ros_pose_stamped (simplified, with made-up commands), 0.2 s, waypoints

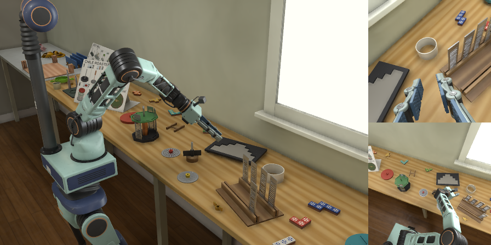R 526 -229 1073, 54 -45 -71, -64 -77 0, 28. Base. Camera -462 -1333 1809, 54 73 -42, 80 -60 -2
pose: {position: {x: 0.5264, y: -0.2293, z: 1.0733}, orientation: {x: 0.868, y: -0.317, z: 0.359, w: 0.129}}
gripper: {position: 0.0280}
base: {forward: 0.0000, left: 0.0000, turn_left: 0.000}

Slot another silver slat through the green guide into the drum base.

pose: {position: {x: 0.5166, y: -0.2754, z: 1.0730}, orientation: {x: 0.840, y: -0.386, z: 0.347, w: 0.160}}
base: {forward: 0.0000, left: 0.0001, turn_left: 0.000}
